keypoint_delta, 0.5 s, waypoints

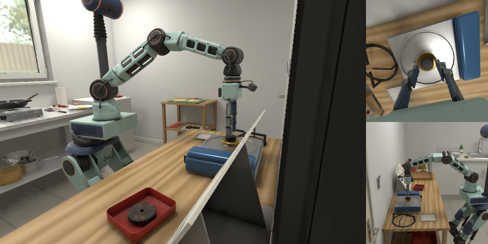R 193 220 776, 1 100 -1, -44 0 -90, 54. Base. Camera 354, 0 24 97, 100 2 0

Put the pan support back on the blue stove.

R499479532515496479557496506 B500500500
